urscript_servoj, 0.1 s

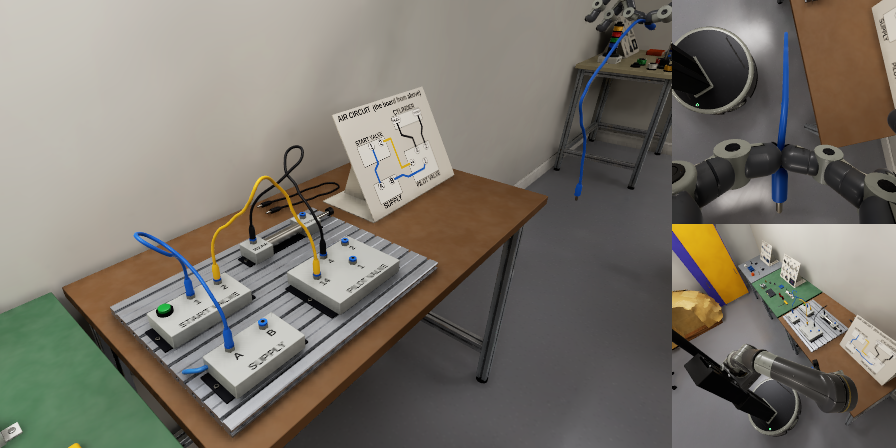R joints 80 41 0 37 -53 159 -110, 232 -565 491, 21 31 -93, 82 -57 -1, 0, tips 0 -14 158, 30 95 176, 0 7 161, -30 95 176. Torso joints 780. Base. Camera 438 615 590, 33 -80 -50, -92 -38 -1
servoj([1.3968, 0.7170, -0.0031, 0.6539, -0.9264, 2.7794, -1.9134])
rq_move(255)
set_thumb([0.000, -0.014, 0.158])
set_index([0.030, 0.095, 0.176])
set_middle([0.000, 0.007, 0.161])
set_ring([-0.030, 0.095, 0.176])
set_torso([0.780])
set_base([0.000, 0.000, 0.0000])

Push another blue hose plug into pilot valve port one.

servoj([1.3954, 0.7181, -0.0031, 0.6525, -0.9275, 2.7807, -1.9128])
set_thumb([0.000, 0.001, 0.149])
set_middle([0.000, -0.017, 0.144])
set_base([-0.005, 0.000, 0.0014])
